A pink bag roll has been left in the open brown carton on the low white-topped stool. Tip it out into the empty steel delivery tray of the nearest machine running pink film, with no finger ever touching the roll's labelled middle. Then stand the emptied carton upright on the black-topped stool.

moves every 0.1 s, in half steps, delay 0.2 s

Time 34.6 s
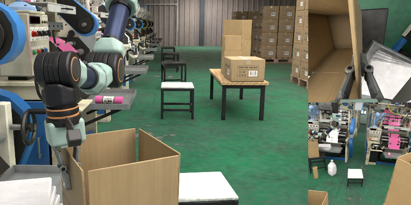C512 R457579434506600502410506457003e466530507

hold
hold
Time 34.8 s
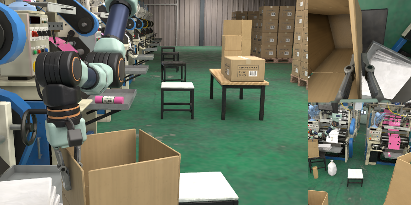C512 R457579433505600502410505457011e466530507

hold
R500494500498500501540
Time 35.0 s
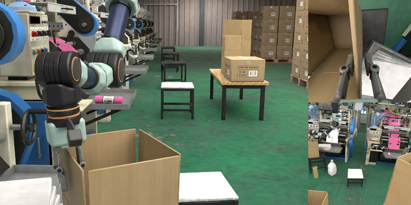C512 R457579433506600502410506457022e466530507

R498484501496500499540
R498468501492500501540
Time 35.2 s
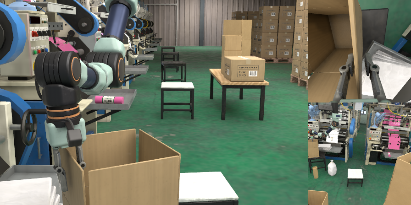C512 R457579433506600502410506457022e466530507

R496448499488500502540
R497430497482500502540
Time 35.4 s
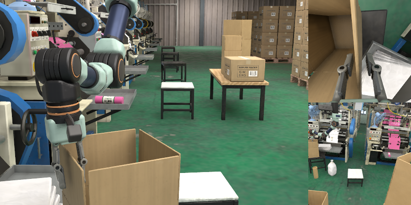C512 R457577433506600500410505457034e466531508

R494416494478500504540
R494412496476500504529
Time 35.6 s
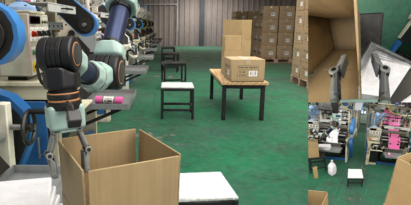C512 R456570433505600494410502456060e466532509

R494418496476500504500
R497434497480500503500
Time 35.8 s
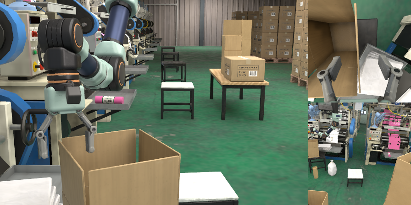C512 R456561433503599485410496457088e466533511

R497456497485500501500
R499476498492500501500
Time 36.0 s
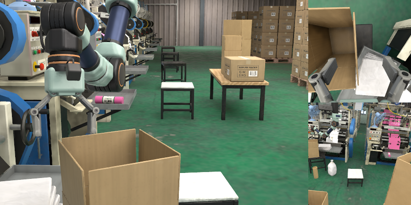C512 R455554433502598478410492457096e466534511

hold
hold
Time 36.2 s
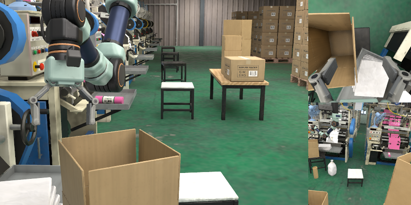C512 R455549432501596472410489458096e466534512

R499500498
hold
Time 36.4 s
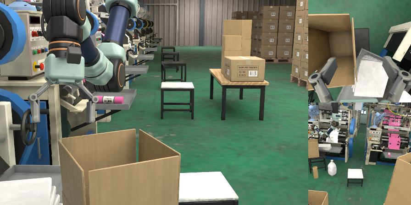C512 R455548432501596471410488458096e466534512

hold
hold
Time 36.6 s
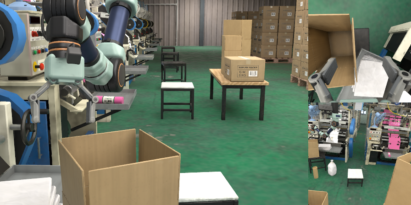C512 R455548432501596471410488458096e466534512

hold
hold
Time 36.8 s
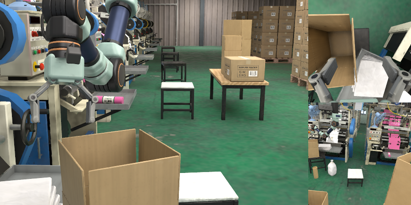C512 R455548432501596471410488458096e466534512

hold
hold
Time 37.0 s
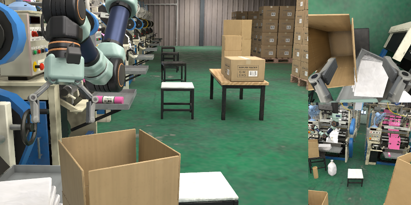C512 R455548432501596471410488458096e466534512

hold
hold
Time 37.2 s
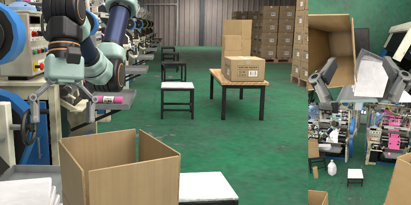C512 R455548432501596471410488458096e466534512

hold
hold
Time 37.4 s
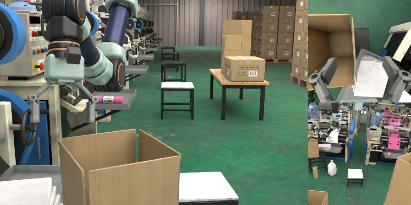C512 R455548432501596471410488458096e466534512

done
